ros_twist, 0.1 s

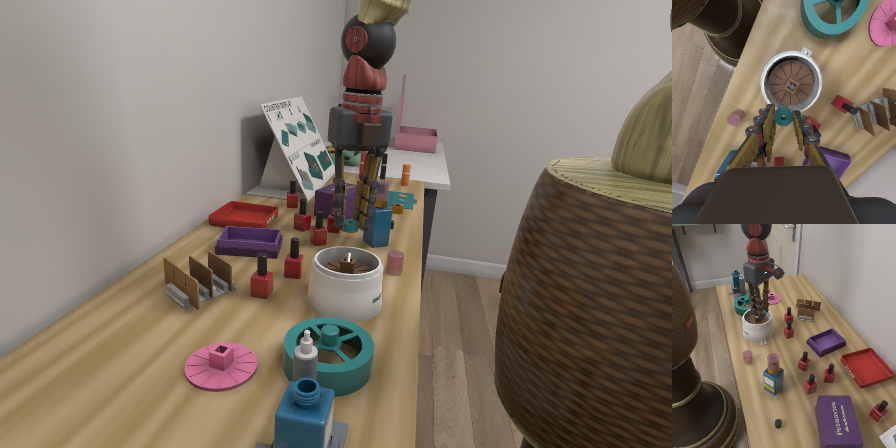R 460 46 141, 1 1 -100, 55 83 1, 27. Base. Camera 94 646 382, 52 -78 -34, -82 -57 7

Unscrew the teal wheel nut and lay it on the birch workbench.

twist: {linear: {x: 0.124, y: -0.163, z: -0.061}, angular: {x: 0.04, y: 0.01, z: -1.44}}
gripper: {position: 0.000}
cmd_vel: {linear: {x: 0.000, y: 0.000}, angular: {z: 0.00}}
